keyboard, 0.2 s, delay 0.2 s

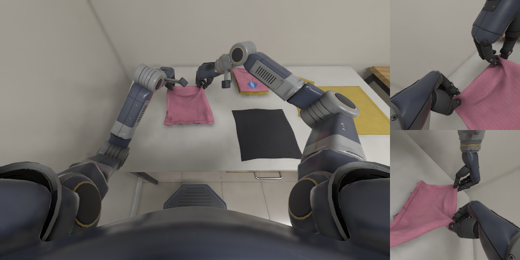R 43 443 498, 0 97 26, -97 -6 23, 0, tips 20 46 124, 20 63 126, 5 55 127, -12 50 122, -28 52 109. L -113 442 498, 0 97 26, -14 26 -96, 0, tips 14 -35 124, 22 -50 126, 2 -49 126, -13 -47 122, -28 -49 109. Base. Head 0 60. Camera 1409, 0 87 50, 100 0 0

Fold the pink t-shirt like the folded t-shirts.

R> a1 f19 w6 k2 L> f19 w7 k2
